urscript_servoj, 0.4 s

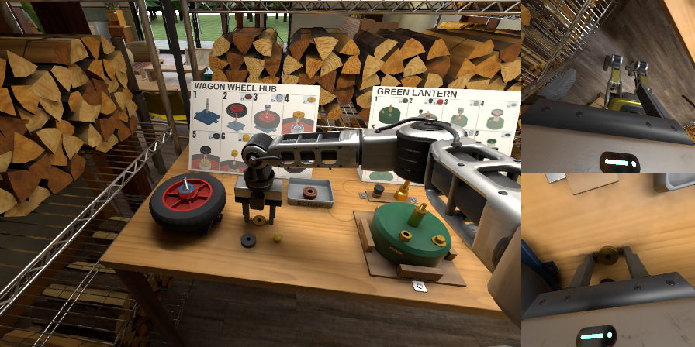R joints 78 38 -95 84 -98 77 -101, 494 -197 14, 0 0 -100, -52 -85 0, 54. L joints 1 132 31 132 -39 81 -130, 257 225 311, 0 0 -100, 0 -100 0, 110. Torso joints 405. Base. Head -24 37. Camera 119 -35 472, 73 -32 -60, -40 -91 0
servoj([1.3682, 0.6685, -1.6518, 1.4736, -1.7068, 1.3497, -1.7678]) # right
rq_move(130) # right
servoj([0.0226, 2.3070, 0.5475, 2.3034, -0.6785, 1.4223, -2.2724]) # left
rq_move(0) # left
set_torso([0.405])
set_base([0.000, 0.000, 0.0000])
set_head([-0.4166, 0.6473])

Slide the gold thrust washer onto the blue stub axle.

servoj([1.3683, 0.6687, -1.6514, 1.4744, -1.7068, 1.3507, -1.7673]) # right
rq_move(197) # right
set_base([0.000, 0.000, 0.0003])
